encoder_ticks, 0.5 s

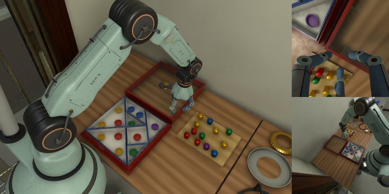R joints 15 40 97 4 42 -19, 465 -132 78, -10 4 -99, 100 1 -10, 44, tips 0 -30 147, 26 15 147, -25 15 147. Torso joints 276. Base. Camera -145 -466 920, 50 43 -75, 64 -77 -1
2222,2502,3150,2093,2522,1834,44,0,-30,147,26,15,147,-25,15,147,276,0,0,2048

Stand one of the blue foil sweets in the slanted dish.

2332,2646,2856,2095,2668,1730,44,0,-30,147,26,15,147,-25,15,147,276,0,0,2048
